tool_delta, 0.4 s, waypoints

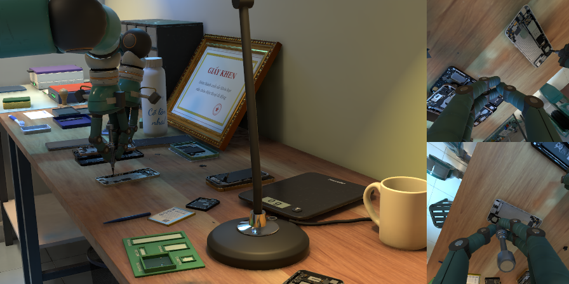R -226 323 1199, 0 100 0, 49 0 87, 4, tips 0 -10 145, 12 9 146, -12 13 146. L -231 335 1341, -20 95 -23, -33 -29 -90, 0, tips 0 6 145, 12 -4 146, -12 -3 146. Base. Camera 391, -1 25 97, 100 2 0

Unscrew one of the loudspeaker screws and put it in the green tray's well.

R499503498500500597496t500521489i500490496m500477489 L500500500500501500500t500498499i500502499m500502500 B501500500
